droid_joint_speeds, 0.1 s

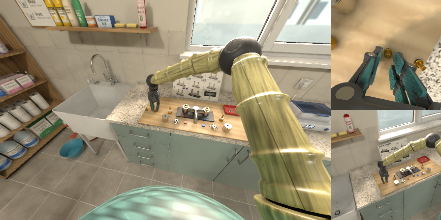R joints 115 -4 49 78 -51 -60 65, 776 198 45, 0 -1 -100, 6 100 -1, 26. Torso joints 655. Base. Camera 133 13 611, 74 12 -66, 16 -99 0

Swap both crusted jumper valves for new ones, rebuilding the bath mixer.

[0.00, 0.00, 0.00, 0.00, 0.00, 0.00, 0.00, 1.00, 0.000, 0.000, 0.000, 0.00]
